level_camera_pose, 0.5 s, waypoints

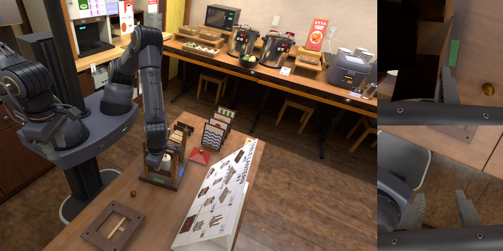R -336 460 426, 0 100 1, 0 1 -100, 42. L -55 676 571, 3 99 12, -26 13 -96, 3. Base. Camera 772, 7 61 79, 99 -11 0
R416615356500600501500501400042 L486669393503599512474513404003 B500500500

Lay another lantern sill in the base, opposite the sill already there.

R416615357 L486674393503599513473513404000
